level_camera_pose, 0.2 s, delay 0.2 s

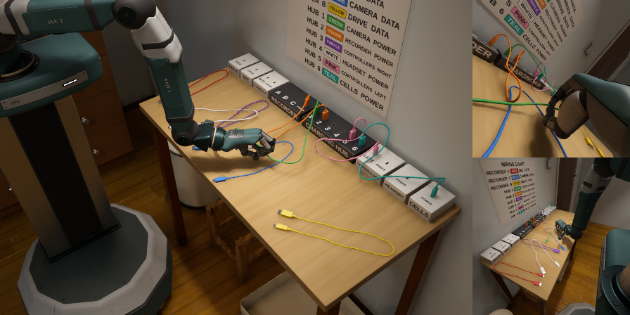R 46 870 935, 61 79 -3, 78 -61 -11, 0, tips 18 38 105, 19 53 107, 7 45 64. Base. Camera 897, -3 68 73, 100 5 0
R511717484561579497578439489000t500500500i500500500m500500500 B500500500

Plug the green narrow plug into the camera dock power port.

R511717484561579497578439489014t500487502i498514501m499499510
